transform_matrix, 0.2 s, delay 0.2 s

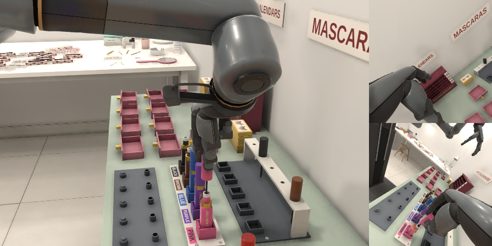R 543 -392 156, 0 4 -100, -5 100 4, 10, tips 17 34 123, 25 61 124, 6 61 125, -14 43 56. L 544 113 390, 0 0 -100, -100 0 0, 96, tips 17 13 122, 29 -106 123, 6 -107 125, -18 -107 121. Base. Camera 442 -925 448, 11 91 -39, 99 -12 0
right matrix: -0.999 -0.051 -0.002 0.543 -0.051 0.998 0.045 -0.392 0.000 0.045 -0.999 0.156; gripper: 0.010; thumb: 0.017 0.034 0.123; index: 0.025 0.061 0.124; middle: 0.006 0.061 0.125; ring: -0.014 0.043 0.056
left matrix: 0.000 -1.000 0.000 0.544 -1.000 0.000 0.000 0.113 0.000 0.000 -1.000 0.390; gripper: 0.096; thumb: 0.017 0.013 0.122; index: 0.029 -0.106 0.123; middle: 0.006 -0.107 0.125; ring: -0.018 -0.107 0.121
base: 0.000 0.000 0.000

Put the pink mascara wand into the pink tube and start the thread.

right matrix: -0.939 -0.343 -0.010 0.544 -0.343 0.939 0.029 -0.393 -0.001 0.030 -1.000 0.138; gripper: 0.000; thumb: 0.018 0.045 0.120; index: 0.025 0.055 0.123; middle: 0.006 0.055 0.122; ring: -0.013 0.042 0.057
left matrix: 0.000 -1.000 0.000 0.543 -1.000 0.000 0.000 0.113 0.000 0.000 -1.000 0.390
